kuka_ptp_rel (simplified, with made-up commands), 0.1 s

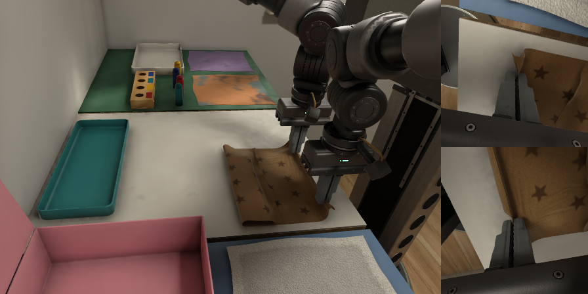R joints 93 -3 -111 130 -71 -11 -32, 304 -45 31, 0 0 -100, 96 -29 0, 2. L joints 95 12 -115 130 -69 -11 98, 353 117 31, 0 0 -100, 96 -29 0, 2. Torso joints 679. Base. Camera 741 424 441, -37 -73 -57, -91 42 6

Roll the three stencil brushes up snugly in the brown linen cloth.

R: PTP_REL {A1 2.14, A2 1.45, A3 1.63, A4 0.48, A5 -0.08, A6 2.54, A7 -0.84}
R: GRIP(0.0)
L: PTP_REL {A1 2.15, A2 0.33, A3 1.48, A4 -0.34, A5 -0.31, A6 2.96, A7 -0.42}
L: GRIP(0.1)
